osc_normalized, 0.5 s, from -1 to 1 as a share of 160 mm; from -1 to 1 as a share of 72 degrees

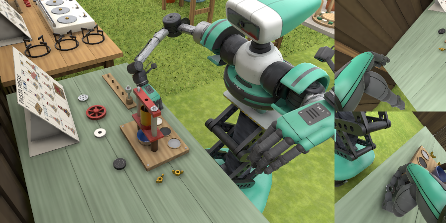R 383 -270 755, 0 0 -100, -26 96 0, 10, tips 18 29 106, 18 64 107, 6 44 69, -10 40 61, -21 40 55. L 458 398 1185, 0 0 -100, -95 30 0, 96, tips 15 12 123, 21 -106 124, 4 -106 125, -13 -107 122, -28 -104 102. Base. Camera 836 561 1592, -40 -63 -67, -86 51 3

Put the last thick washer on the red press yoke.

[0.000, -0.001, 0.295, -0.003, 0.000, -0.111, 1.00, 0.000, 0.000, 0.000, 0.000, 0.000, 0.000, 0.000, 0.001, -0.031, 0.001, 0.006, -0.023, -0.005, 0.006, -0.023, 0.000, 0.000, 0.000, 0.000, 0.000, 0.000, -1.00, 0.000, 0.000, 0.000, 0.000, 0.000, 0.000, 0.000, 0.000, 0.000, 0.000, 0.000, 0.000, 0.000, 0.000, 0.000, 0.000, 0.000, 0.000]
